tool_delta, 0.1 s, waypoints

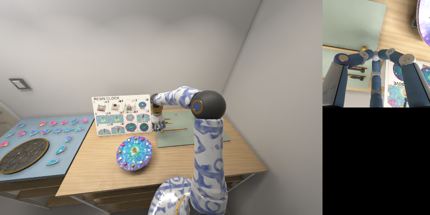R -25 602 493, 0 100 1, -97 0 23, 11, tips 0 -15 146, 11 6 146, -11 7 146. Base. Camera 704, 0 64 77, 100 0 0

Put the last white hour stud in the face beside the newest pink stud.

R530512498500501489489t500509495i488493493m512492493 B500500500
